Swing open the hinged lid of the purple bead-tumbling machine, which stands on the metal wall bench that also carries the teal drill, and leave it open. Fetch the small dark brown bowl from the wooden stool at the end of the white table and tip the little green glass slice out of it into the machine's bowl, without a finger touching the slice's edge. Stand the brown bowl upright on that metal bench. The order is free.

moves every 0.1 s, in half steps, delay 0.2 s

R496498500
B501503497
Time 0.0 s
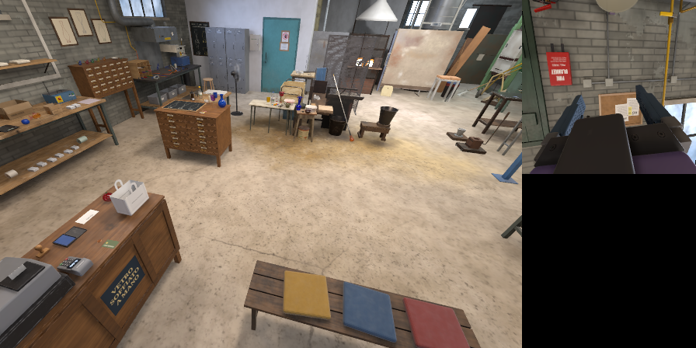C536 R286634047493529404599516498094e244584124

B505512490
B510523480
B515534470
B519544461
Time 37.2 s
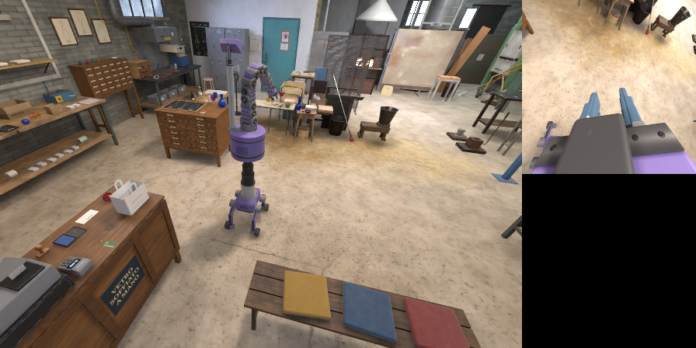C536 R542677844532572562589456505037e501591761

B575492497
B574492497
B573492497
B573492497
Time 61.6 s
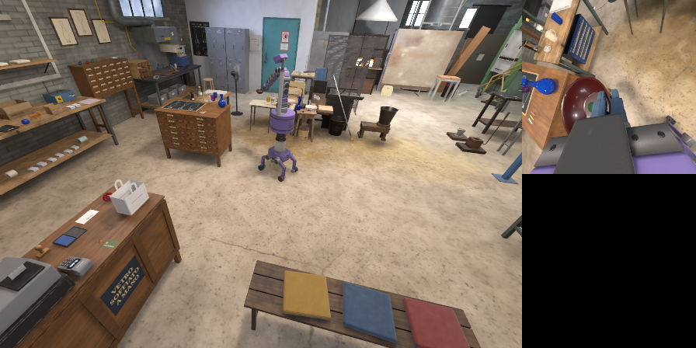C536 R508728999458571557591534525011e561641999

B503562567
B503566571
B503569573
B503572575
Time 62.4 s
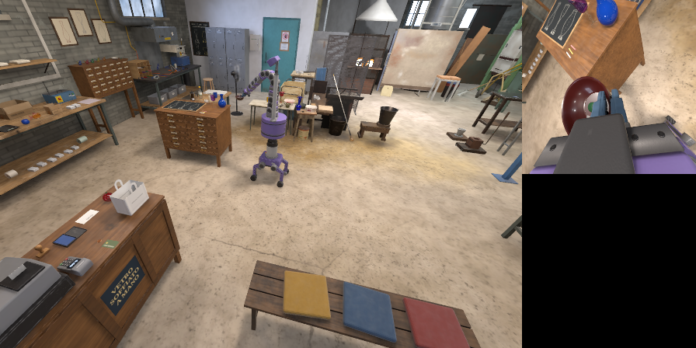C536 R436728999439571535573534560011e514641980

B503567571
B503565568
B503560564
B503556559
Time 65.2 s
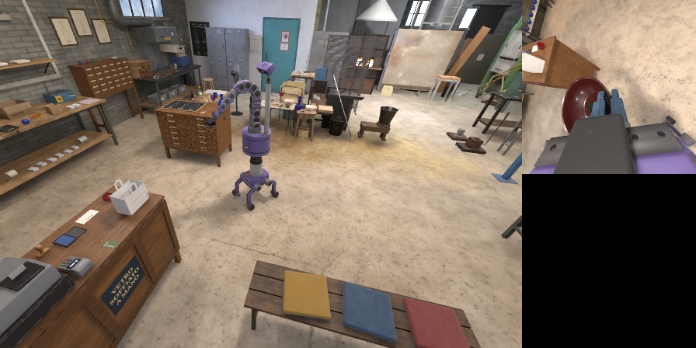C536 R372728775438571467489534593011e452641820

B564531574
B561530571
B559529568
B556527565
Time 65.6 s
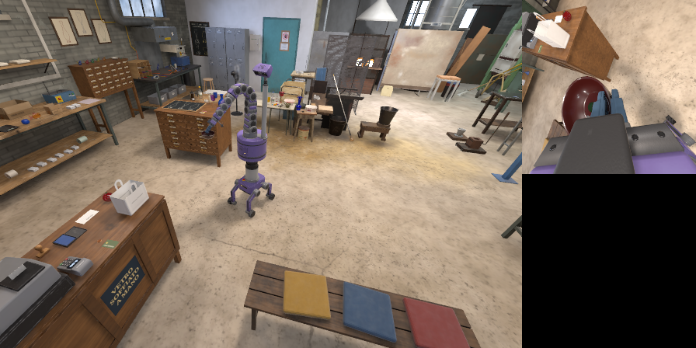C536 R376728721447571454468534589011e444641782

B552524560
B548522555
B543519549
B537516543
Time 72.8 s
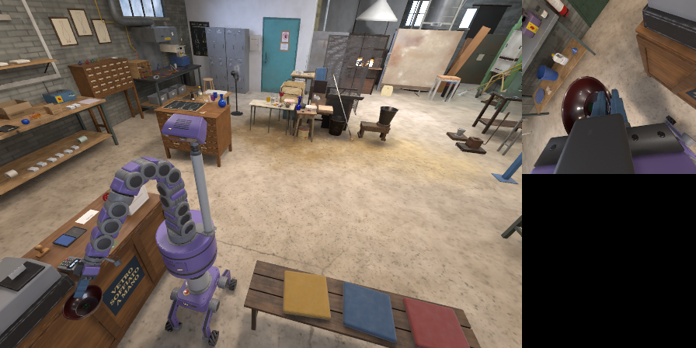C536 R327728347469571436436534569011e367641430

B572501500
B570501500
B568500500
B565500499
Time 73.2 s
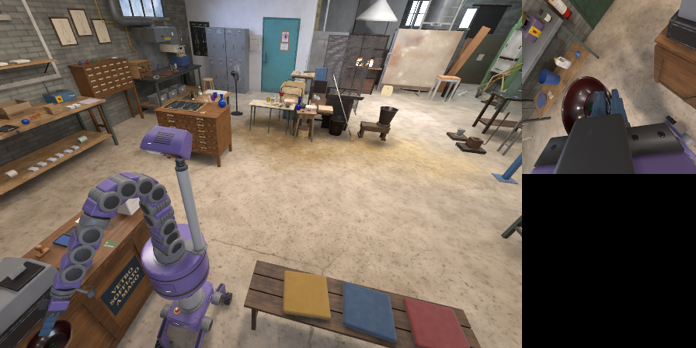C536 R320728316469571437436534569011e360641399

B563500499
B560501500
B557501500
B554501500
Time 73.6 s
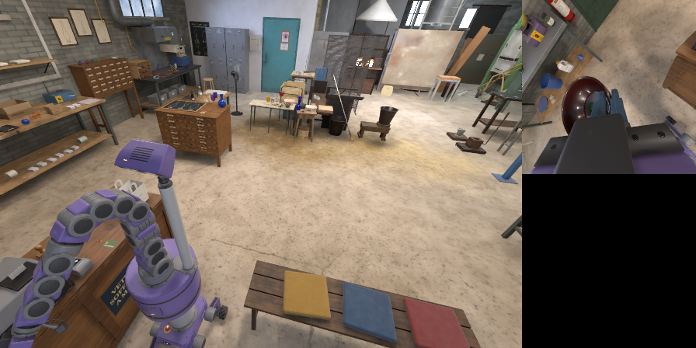C536 R313728289469571437436534569011e353641371

B551500500
B546500500
B542500499
B538501499
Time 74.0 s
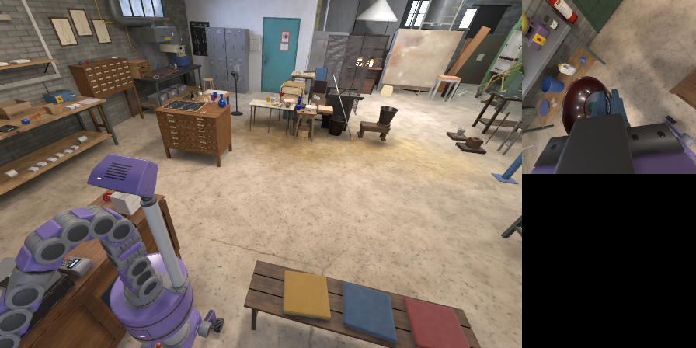C536 R308728266469571437436534569011e347641348

B535501500
B530500500
B525500500
B520500500
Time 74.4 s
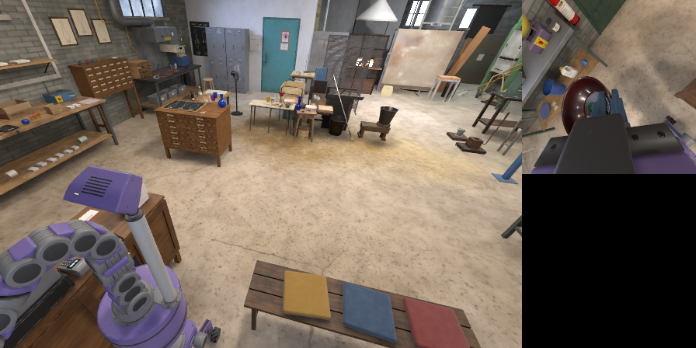C536 R304728251469571437436534569011e343641331

B516500500
B511500500
B506500500
hold
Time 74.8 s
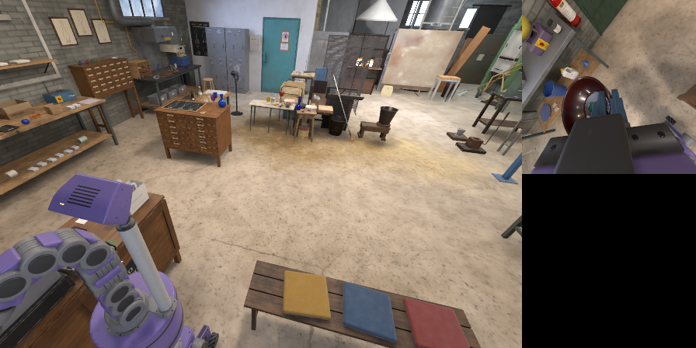C536 R302728243469571437437534569011e341641322

B504501500
B509502500
B514503500
B519504500
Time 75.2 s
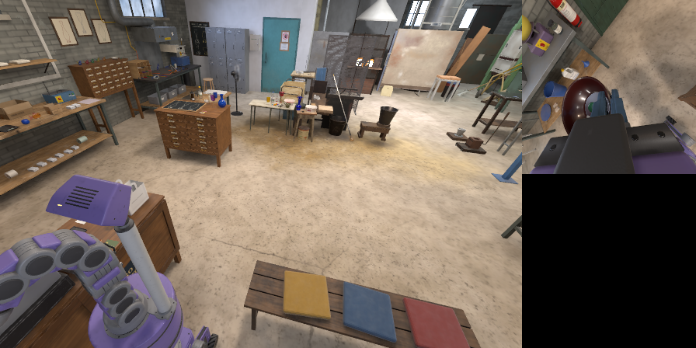C536 R301728241469571436436534569011e340641320

B525505500
B530506500
B535506501
B539507501
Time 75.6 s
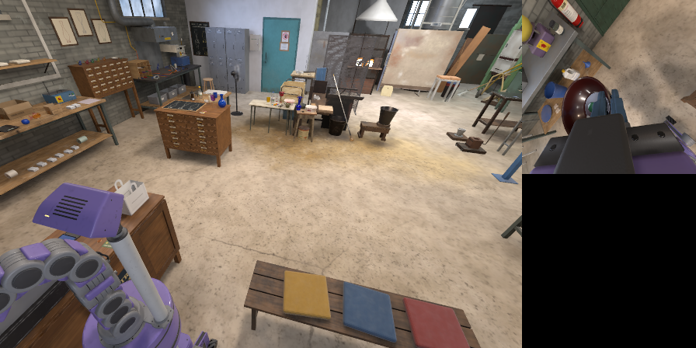C536 R301728232469571437436534569011e340641312

B544508500
B548509500
B552510501
B555510501
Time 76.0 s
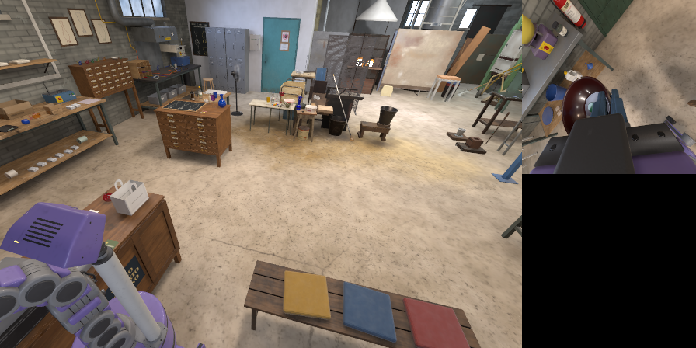C536 R300728214469571437436534569011e339641295

B559511500
B562512500
B564512501
B566512501
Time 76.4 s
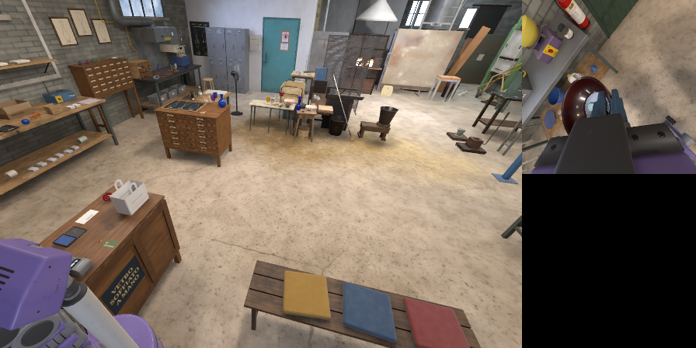C536 R298728188469571437436534569011e337641270

B569513501
B570513501
B572513500
B573513500
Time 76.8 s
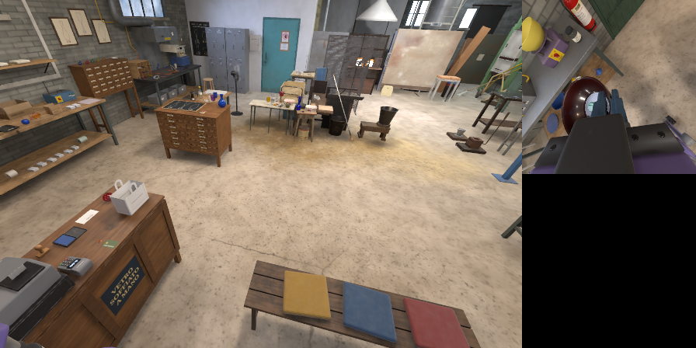C536 R297728159469571436436534569011e336641241

B574514501
B573514501
B573514501
B573514501
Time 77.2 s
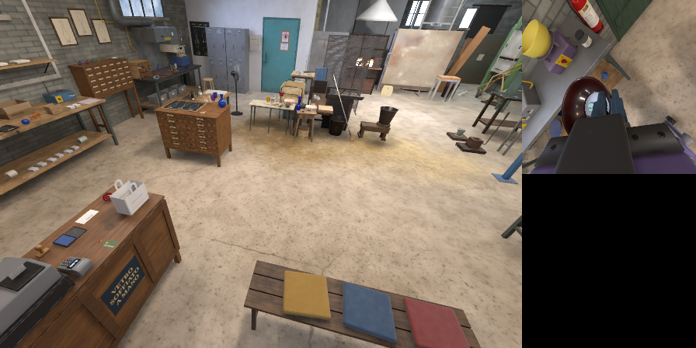C536 R295728126469571436436534569011e334641209

B572514501
B571513500
B569513500
B567512501
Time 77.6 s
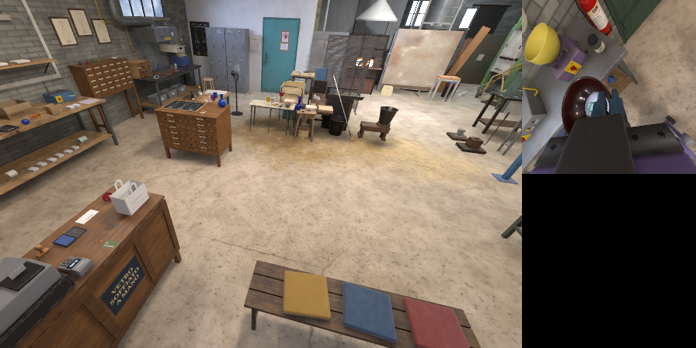C536 R294728094469571436436534569011e333641177

B564512501
B562511501
B558511500
B555510500
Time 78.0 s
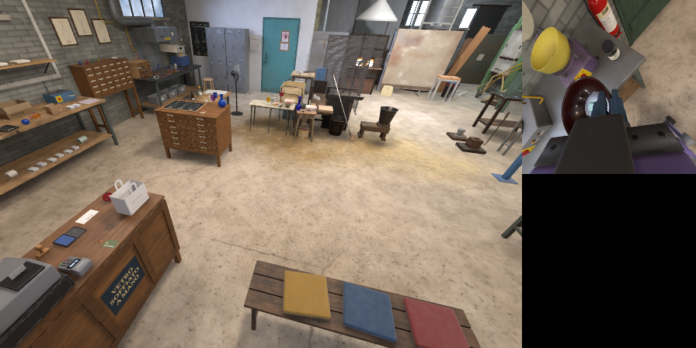C536 R293728064470571436436534569011e331641147

B552510501
B548509501
B543508500
B539507500
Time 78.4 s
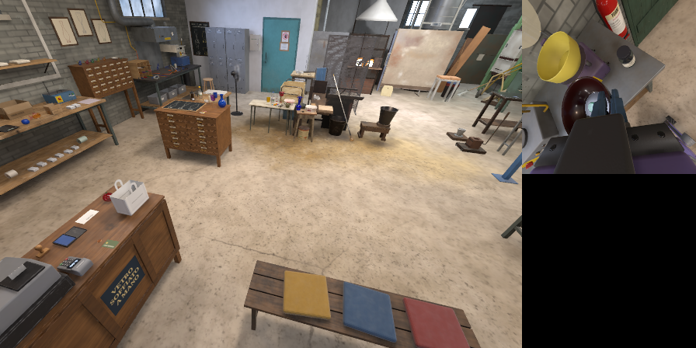C536 R291728040470571436436534569011e330641122

B534507500
B530506500
B525505500
B520504501
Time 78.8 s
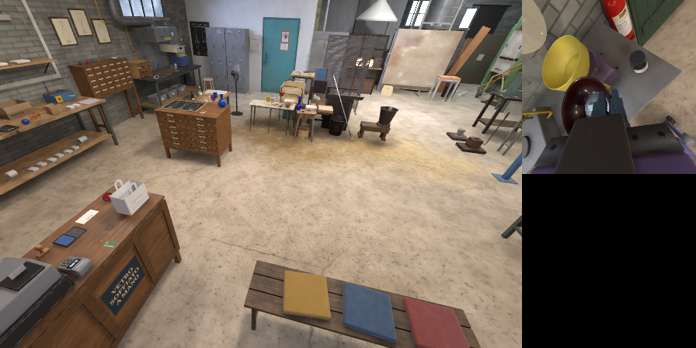C536 R291728024470571436436534569011e329641105

B515502501
B510501500
hold
hold
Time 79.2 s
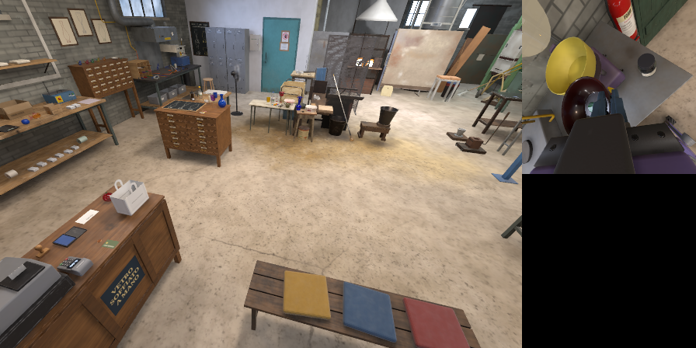C536 R291728015470571436435534568011e328641095

hold
hold
hold
hold
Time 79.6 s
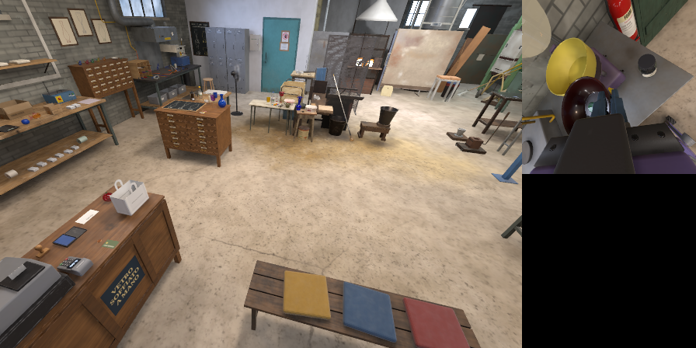C536 R290728015470571436435534568011e328641094

R493496473500498500500
R488496441502498501500
R482496418502496501500
R482496412502496501500
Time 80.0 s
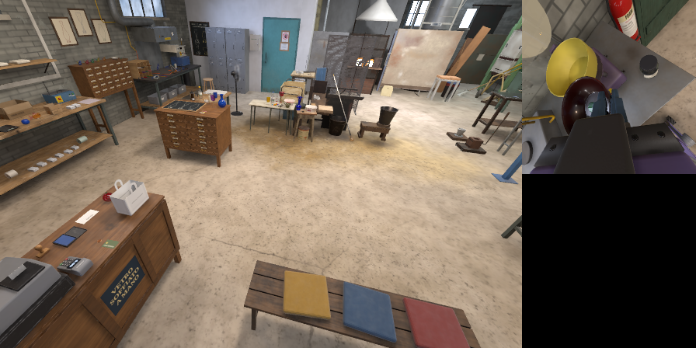C536 R289728011470572437435533568011e328641092

R478492409502496501500
R480492408502494501500
R480494410502494501500
R478494411500496502500
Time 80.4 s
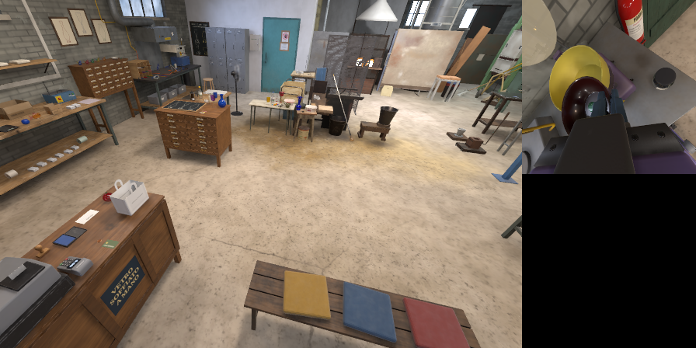C536 R285728000471574439433530568011e327644073

R481492412500494502500
R480492418503492503500
R483494432504488507500
R484494444504484509500
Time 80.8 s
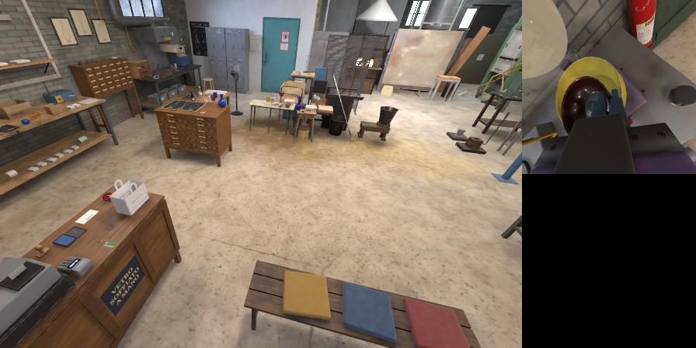C536 R281728000473576441430526566011e324649056

R486494460507480513500
R487492472508476517500
R491496482511472518500
R492496483509472518500
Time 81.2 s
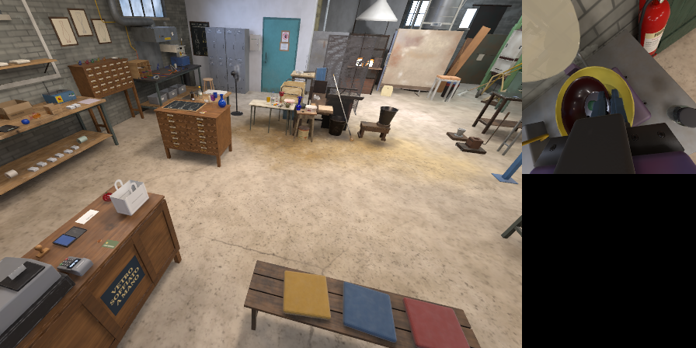C536 R277728000474577442420516558011e320655046

R496498483509472518500
R499498486507472521500
R501500485507470521500
R501500485507470521500
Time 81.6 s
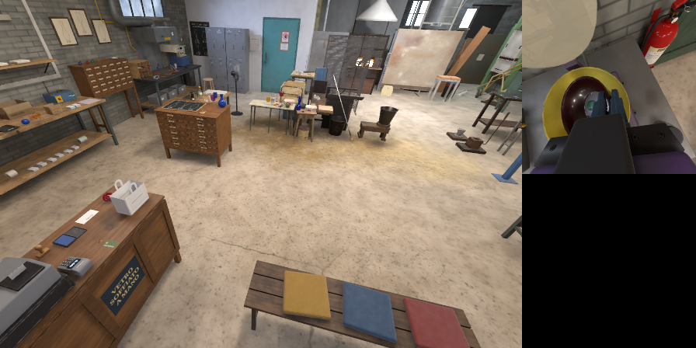C536 R276728000475578442408500540011e316657043

R500500484505472521500
R502500483503472522500
R504500484503472522500
R506498484501474522500
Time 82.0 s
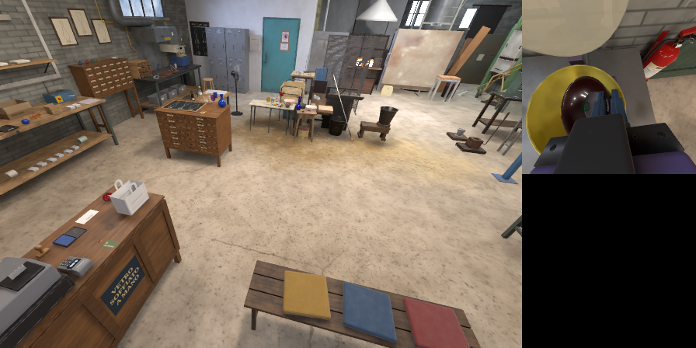C536 R276729000476577441403483518011e315659040

R509496485500474525500
R509496487500474525500
R510496489498474525500
R512496489498474525500
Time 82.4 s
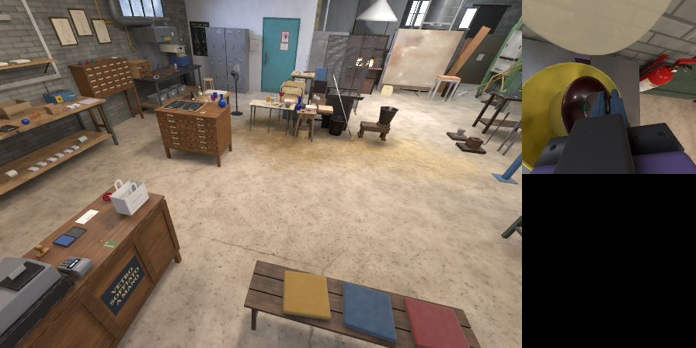C536 R277730000475573437406466498011e315661039

R516496490496476526500
R515496492494476526500
R515494494494478526500
R518494498492478527500
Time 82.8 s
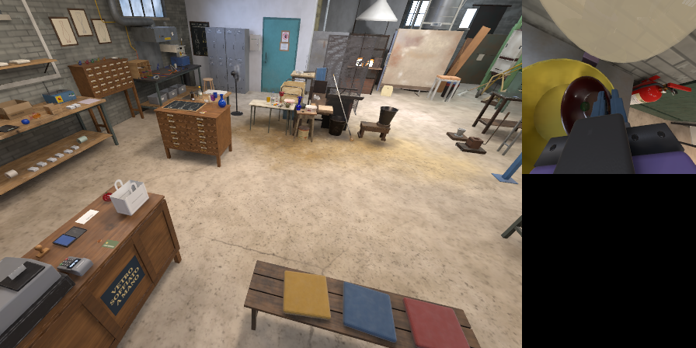C536 R280730000474566430417448482011e317662039

R520494499493480529500
R521490501491482529500
R521490503489482530500
R524490504486482528500
